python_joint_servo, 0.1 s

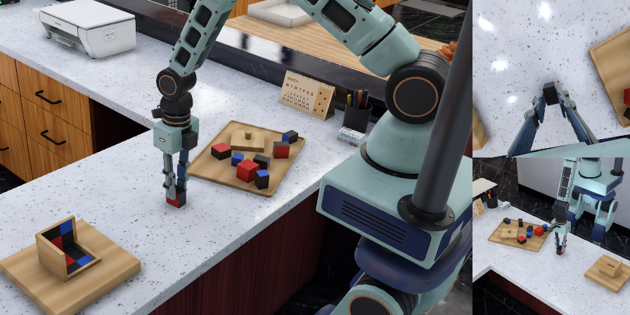R joints -18 52 -3 102 4 26 8, 499 129 49, 0 -1 -100, 8 -100 1, 27. Torso joints 412. Base. Camera -278 881 793, 53 -67 -52, -75 -65 7
arm.servo_j([-0.310, 0.915, -0.047, 1.780, 0.068, 0.455, 0.137])
arm.gripper.move(0.027)
torso.move(0.412)
base.move(0.000, 0.000, 0.000)

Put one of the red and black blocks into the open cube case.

arm.gripper.move(0.018)
